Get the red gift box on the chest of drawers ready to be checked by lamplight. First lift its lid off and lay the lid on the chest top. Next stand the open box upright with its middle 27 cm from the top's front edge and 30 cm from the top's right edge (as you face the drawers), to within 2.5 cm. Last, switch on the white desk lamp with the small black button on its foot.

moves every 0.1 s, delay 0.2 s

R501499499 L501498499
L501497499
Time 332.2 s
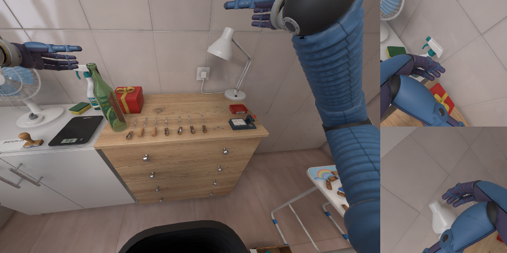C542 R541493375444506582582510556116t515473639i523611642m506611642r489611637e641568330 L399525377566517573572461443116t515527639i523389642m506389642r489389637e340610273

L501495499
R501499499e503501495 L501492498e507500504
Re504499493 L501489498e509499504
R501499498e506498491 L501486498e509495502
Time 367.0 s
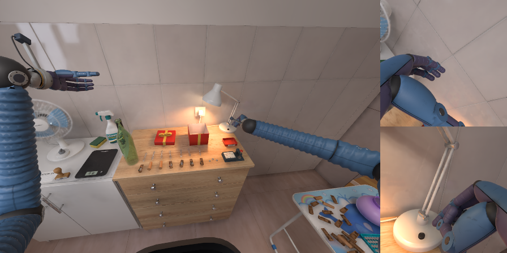C534 R583623443472576558557465574000t522548590i515542642m507534581r492531571e667581306 L397530390566517573572461443116t515527639i523389642m506389642r489388637e355623292

R517478465
R514480470
R511483476
R508487482
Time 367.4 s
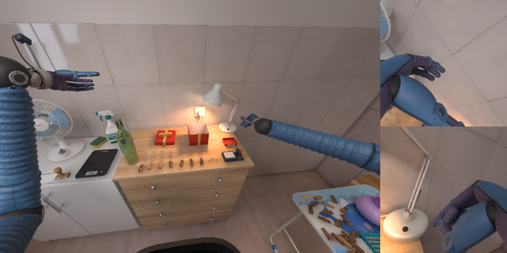C534 R590614429471576558557465574000t522548590i515542642m507534581r492531571e677573292 L397530390566517573572461443116t515527639i523389642m506389642r489388637e355623293

R504492489
hold
hold
hold
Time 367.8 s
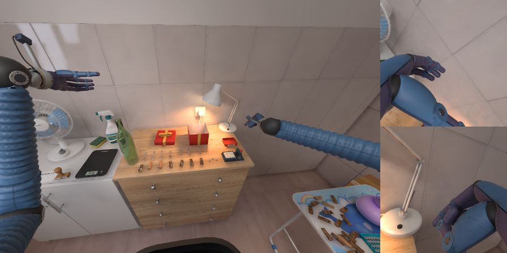C534 R594609422471576558557465574000t522548590i515542642m507534581r492531571e681569285 L397530390566517573572461443116t515527639i523389642m506389642r489388637e355623293

hold
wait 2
R497497499
hold
R497498499
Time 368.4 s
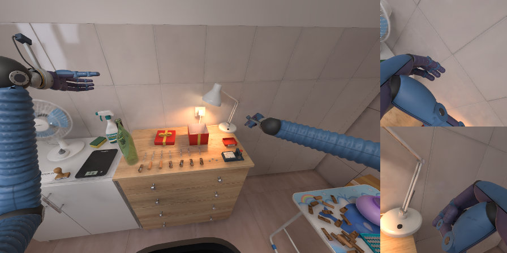C534 R594609422471576558557465574000t522548590i515542642m507534581r492531571e681569284 L397530390566517573572461443116t515527639i523389642m506389642r489388637e355623293

hold
R499498498
Ri500501501
Rt499499512i499512503m500500506r500500502
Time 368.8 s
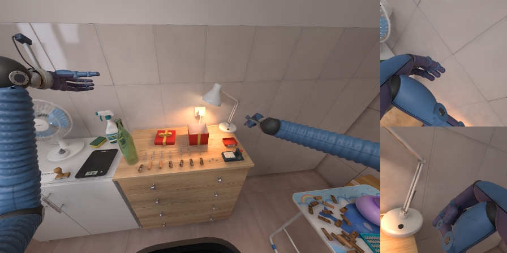C534 R593609422471576558557465574000t522548590i515542642m507534581r492531571e681569285 L397530390566517573572461443116t515527639i523389642m506389642r489388637e355623293

Rt497485538i499531505m499508528r499497516
Rt495452549i503552502m497534551r497519549
Rt495431532i505553497m498568550r497558561
Rt497449510i507534495m498560528r499570543
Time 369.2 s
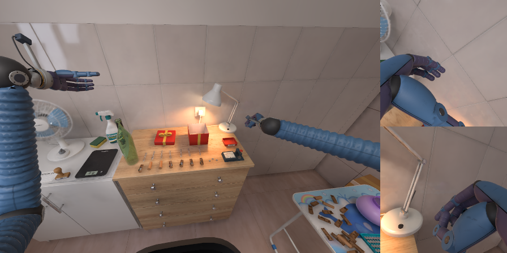C534 R593609422471576558557465574000t521545608i514557646m507535592r491529576e681569285 L397530390566517573572461443116t515527639i523389642m506389642r489388637e355623293

Rt499474497i506515496m503532506r501556514
Rt499491497m502515500r501526500
Rr500512499
Ri500501500
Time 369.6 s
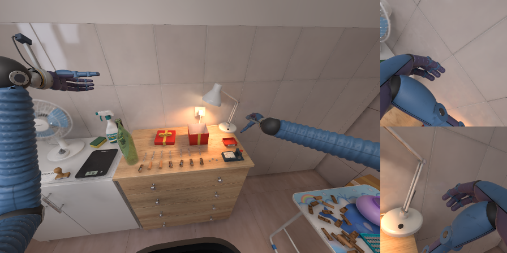C534 R593609422471576558557465574115t515476640i523610642m505603642r490604638e681569285 L397530390566517573572461443116t515527639i523389642m506389642r489388637e355623293

hold
hold
hold
hold
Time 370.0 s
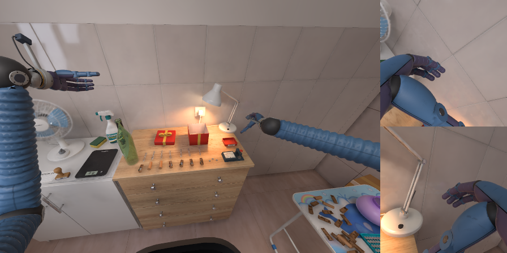C534 R593609422471576558557465574116t515473639i523611642m506611642r489611638e681569285 L397530390566517573572461443116t515527639i523389642m506389642r489388637e355623293

hold
hold
hold
hold
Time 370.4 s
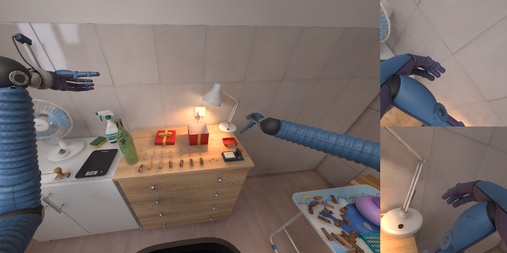C534 R593609422471576558557465574116t515473639i523611642m506611642r489611638e681569285 L397530390566517573572461443116t515527639i523389642m506389642r489388637e355623293

hold
hold
hold
hold
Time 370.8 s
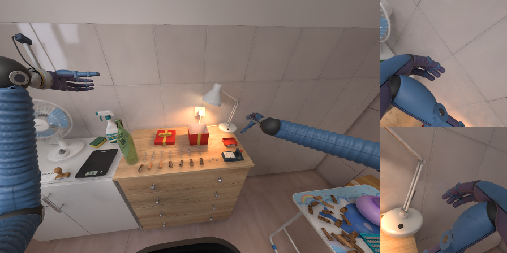C534 R593609422471576558557465574116t515473639i523611642m506611642r489611638e681569285 L397530390566517573572461443116t515527639i523389642m506389642r489388637e355623293

done
